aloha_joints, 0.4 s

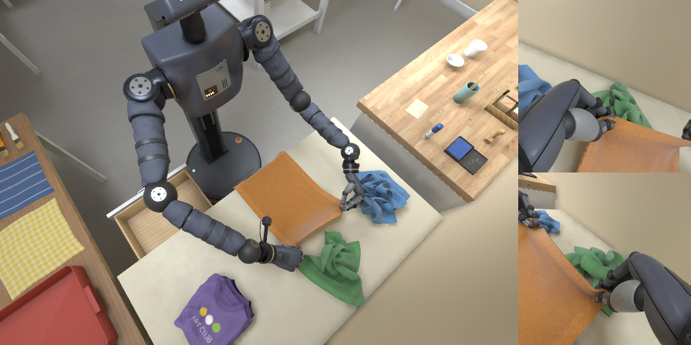R joints 77 29 -95 53 130 -28 -28, 731 -119 906, 5 42 -91, 85 45 26, 0, tips 15 40 126, 22 54 127, 3 49 125, -13 47 122, -28 49 109. L joints 38 15 -14 59 78 -41 15, 731 134 904, 19 -91 -38, -98 -21 0, 0, tips 16 -42 124, 23 -53 126, 1 -50 126, -13 -47 121, -27 -49 109. Torso joints 701. Base. Camera 702 -290 1839, -29 26 -92, 63 77 2
[0.657, 0.270, -0.249, 1.033, 1.357, -0.714, 0.265, 0.00, 0.016, -0.042, 0.124, 0.023, -0.053, 0.126, 0.001, -0.050, 0.126, -0.013, -0.047, 0.121, -0.027, -0.049, 0.109, 1.352, 0.508, -1.661, 0.931, 2.275, -0.484, -0.493, 0.00, 0.015, 0.040, 0.126, 0.022, 0.054, 0.127, 0.003, 0.049, 0.125, -0.013, 0.047, 0.122, -0.028, 0.049, 0.109, 0.701, 0.000, 0.000, 0.000]

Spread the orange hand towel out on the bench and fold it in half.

[0.668, 0.263, -0.247, 1.006, 1.367, -0.713, 0.243, 0.00, 0.020, -0.078, 0.105, 0.018, -0.028, 0.115, 0.005, -0.039, 0.120, -0.013, -0.047, 0.121, -0.027, -0.049, 0.109, 1.342, 0.494, -1.646, 0.901, 2.280, -0.497, -0.513, 0.00, 0.020, 0.081, 0.104, 0.018, 0.028, 0.115, 0.005, 0.040, 0.120, -0.013, 0.047, 0.122, -0.028, 0.048, 0.109, 0.701, 0.000, 0.000, 0.000]
